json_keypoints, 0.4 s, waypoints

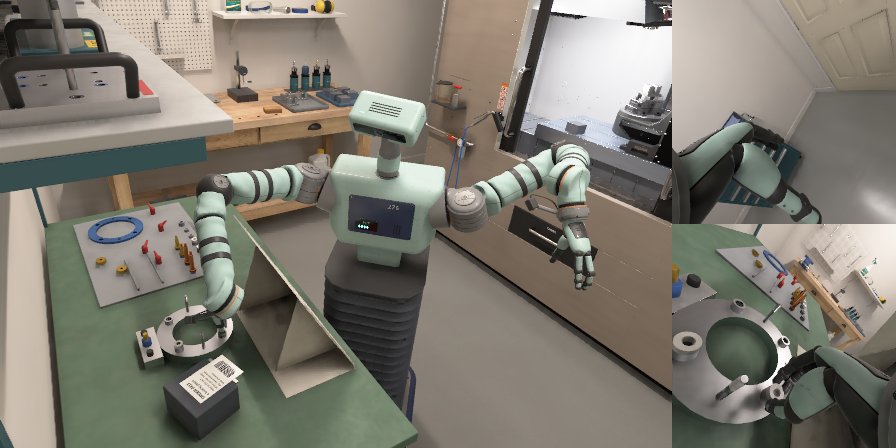R 467 -335 51, 0 0 -100, -88 -47 0, 15, tips 12 23 104, 20 53 105, 5 50 104. L 329 449 304, 0 0 -100, -91 -42 0, 81, tips 13 10 103, 18 -89 104, 3 -90 105. Base. Camera 1263 118 882, -85 -18 -50, -23 97 5
{"right": {"points": [467.1, -335.0, 170.8, 482.7, -326.7, 50.8, 451.5, -343.2, 50.8], "thumb": [12.4, 23.3, 104.4], "index": [20.3, 52.6, 105.3], "middle": [5.3, 50.0, 104.3]}, "left": {"points": [329.5, 449.2, 423.7, 283.9, 428.2, 303.7, 375.1, 470.6, 303.8], "thumb": [12.7, 10.3, 103.3], "index": [17.8, -89.0, 104.3], "middle": [3.4, -89.5, 105.2]}, "base": [0.0, 0.0, 0.000]}

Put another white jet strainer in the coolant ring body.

{"right": {"points": [467.2, -335.4, 170.2, 491.3, -322.5, 50.2, 443.2, -348.1, 50.1], "thumb": [12.3, 13.3, 104.3], "index": [20.3, 63.9, 105.2], "middle": [5.2, 66.4, 105.3]}, "left": {"points": [329.3, 448.8, 423.9, 283.9, 427.9, 303.8, 375.2, 470.3, 304.0]}, "base": [0.3, 0.1, 0.000]}
